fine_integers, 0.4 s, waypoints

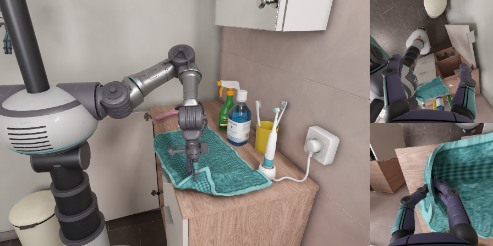R -104 -395 872, -21 -3 -98, 97 15 -22, 0, tips 0 -6 97, 8 4 98, -8 5 98. L 262 170 1188, 0 0 -100, 94 -34 0, 83, tips 0 50 96, 8 -49 97, -8 -49 97. Camera -618 -322 1290, 90 -8 -43, -10 -100 -1
-10400,-39497,87175,-19479,-22660,2462,0,0,-645,9689,760,381,9813,-760,544,9826,26185,17011,118832,25735,17963,7,8320,0,5004,9598,760,-4932,9672,-760,-4932,9672

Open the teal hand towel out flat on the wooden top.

-10853,-39260,87028,-20885,-21747,2554,0,0,2758,6293,760,-2602,7434,-760,-2496,7380,26192,17017,118829,25736,17963,5,8320,0,5004,9598,760,-4932,9671,-760,-4932,9672
